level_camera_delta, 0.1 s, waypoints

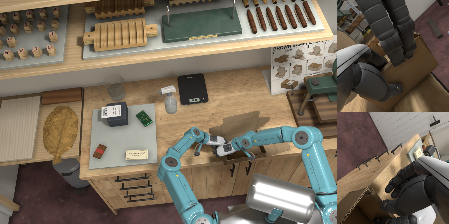R 152 1588 730, -5 95 30, -98 1 -20, 15, tips 15 32 125, 21 62 125, 4 62 125. L 151 1638 781, 24 97 2, -97 24 -8, 4, tips 15 -40 123, 21 -60 125, 3 -58 126. Base. Camera 1676, -7 84 53, 100 8 0

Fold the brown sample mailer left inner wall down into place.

R503484497498500499511t507489502i500502500m500501500 L501499500500501500496t505475488i499515494m501510495 B500500500
